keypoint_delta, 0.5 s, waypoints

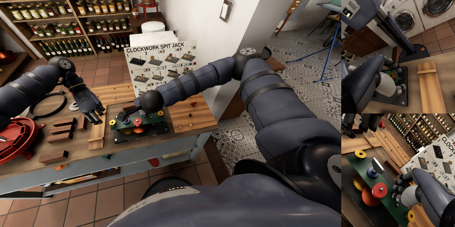R -131 471 330, -2 100 4, -55 -4 83, 8, tips 15 36 124, 23 59 125, 6 59 125, -10 42 56, -22 41 51. L -336 448 292, 1 100 0, -62 1 79, 34, tips 15 -22 124, 23 -71 126, 6 -71 125, -10 -40 66, -22 -40 59. Base. Camera 1401, 0 82 58, 100 0 0

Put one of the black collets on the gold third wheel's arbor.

R500507501495499505504500491t501510497i499495498m500494498r500499501l501500500 L501501499496499504502499497t500500500i500499500m500500500r500500500l501500500 B500500500
